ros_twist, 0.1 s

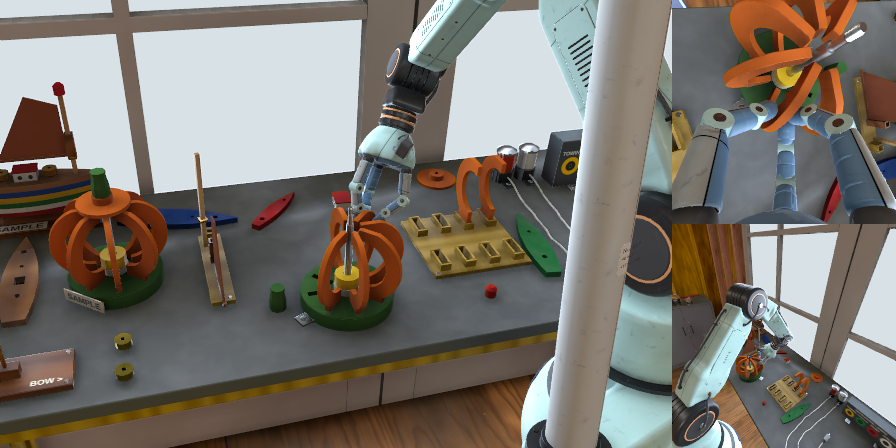R 407 114 126, -27 50 -82, 85 53 4, 9, tips 0 -16 146, 6 8 145, -8 7 143. Base. Camera -351 691 737, 69 -47 -55, -55 -84 3

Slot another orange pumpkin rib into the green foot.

twist: {linear: {x: 0.000, y: 0.000, z: 0.000}, angular: {x: 0.00, y: 0.00, z: 0.00}}
gripper: {position: 0.026}
thumb: {thumb_x: 0.000, thumb_y: -0.021, thumb_z: 0.000}
index: {index_x: 0.028, index_y: 0.001, index_z: 0.004}
middle: {middle_x: -0.027, middle_y: 0.007, middle_z: 0.005}
cmd_vel: {linear: {x: 0.000, y: 0.000}, angular: {z: 0.00}}
